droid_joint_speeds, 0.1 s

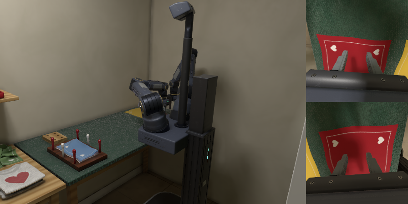R joints 43 25 1 111 -29 33 -107, 329 -459 89, 0 0 -100, -100 2 0, 45. L joints -34 95 59 59 -77 81 0, 333 -298 88, 0 1 -100, 100 -3 0, 45. Torso joints 572. Base. Camera -701 1182 680, 58 -77 -27, -79 -61 4

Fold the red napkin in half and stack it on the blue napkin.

[0.00, 0.00, 0.00, 0.00, 0.00, 0.00, 0.00, 0.59, 0.00, 0.00, 0.00, 0.00, 0.00, 0.00, 0.00, 0.59, 0.000, 0.004, -0.053, -0.01]
